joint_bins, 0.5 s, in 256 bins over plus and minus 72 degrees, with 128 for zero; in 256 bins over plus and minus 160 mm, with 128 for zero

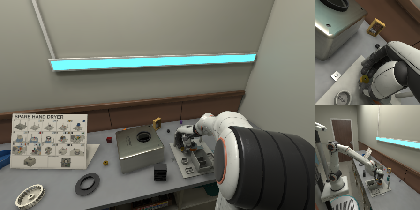R joints 28 3 119 32 40 -80, 562 -157 46, 0 0 -100, 98 19 0, 23, tips 21 43 177, 34 88 178, 9 88 178, -14 57 94, -31 56 84. Torso joints 413. Base. Camera 29 134 649, 86 -21 -47, -24 -97 0

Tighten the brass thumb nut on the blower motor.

128 128 128 128 128 128 8 128 125 129 128 121 128 128 126 128 128 128 128 128 128 128 128 128 128 128
